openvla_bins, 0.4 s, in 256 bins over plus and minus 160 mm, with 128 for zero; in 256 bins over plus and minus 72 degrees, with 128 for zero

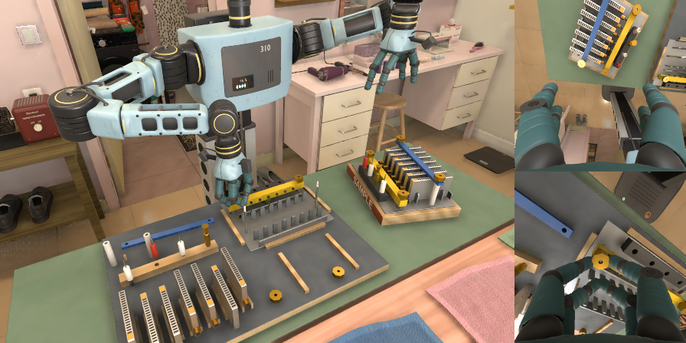R -51 71 856, 10 85 52, 50 -49 71, 17, tips 17 -15 130, 19 18 130, -19 4 128, -19 -5 128. L 351 -235 896, 3 83 56, -85 32 -43, 112, tips 19 66 131, 19 -66 131, -19 -66 131, -19 66 131. Base. Camera 607, -3 -83 -56

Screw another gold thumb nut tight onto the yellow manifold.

127 129 127 129 139 135 4 129 128 128 126 128 128 128 128 128 128 128 128 128 128 128 128 128 128 255 128 128 128 128 128 128 128 128 128 128 128 128 128 128 128
